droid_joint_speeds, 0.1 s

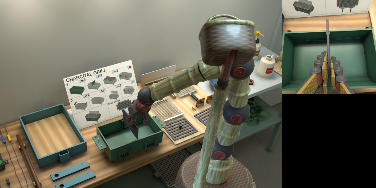R joints -39 -7 5 131 -33 38 74, 428 204 1025, 43 -8 -90, -18 -98 0, 5. Torso joints 124. Base. Camera -554 1023 2216, 59 -52 -62, -63 -77 5

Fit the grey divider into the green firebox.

[-0.02, 0.03, 0.02, -0.01, -0.03, -0.02, 0.05, 1.00, 0.000, 0.000, 0.000, 0.00]
